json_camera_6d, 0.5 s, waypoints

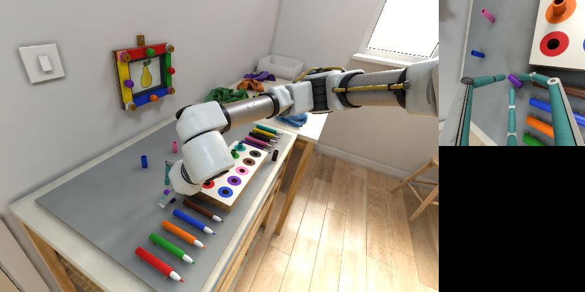R -141 129 655, -42 36 83, 41 89 -18, 34, tips 0 -23 200, 20 12 199, -20 12 199. Base. Camera 529, 9 -83 -56
{"arm": {"position": [-0.141, 0.129, 0.655], "rotation": [0.807, -0.267, 0.527, 0.414, 0.892, -0.182], "gripper": 0.034, "thumb": [0.000, -0.023, 0.200], "index": [0.020, 0.012, 0.199], "middle": [-0.020, 0.012, 0.199]}, "base": [0.000, 0.000, 0.000]}

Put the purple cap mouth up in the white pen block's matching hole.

{"arm": {"position": [-0.143, 0.144, 0.664], "rotation": [0.807, -0.267, 0.526, 0.413, 0.892, -0.182], "gripper": 0.034, "thumb": [0.000, -0.023, 0.200], "index": [0.020, 0.012, 0.199], "middle": [-0.020, 0.012, 0.199]}, "base": [0.000, 0.000, 0.000]}
